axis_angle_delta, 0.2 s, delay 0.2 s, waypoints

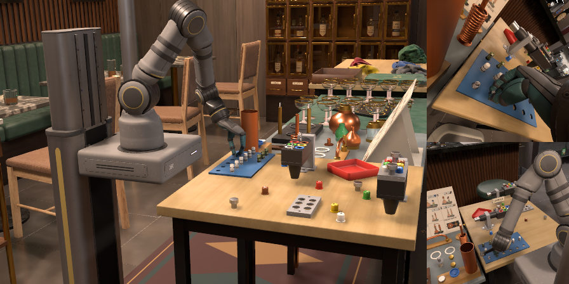R 278 227 14, 0 0 -100, 97 -26 0, 5, tips 13 29 105, 21 46 106, 5 47 106. Base. Camera 857 -1341 488, -38 89 -25, 92 38 -3

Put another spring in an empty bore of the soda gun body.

position: 1.3 -0.5 3.0; rotation: 0.03 0.14 -0.99 0.8; gripper: 0.0; thumb: 0.1 0.5 -0.2; index: -0.1 -0.2 -0.1; middle: 0.0 -0.3 -0.1
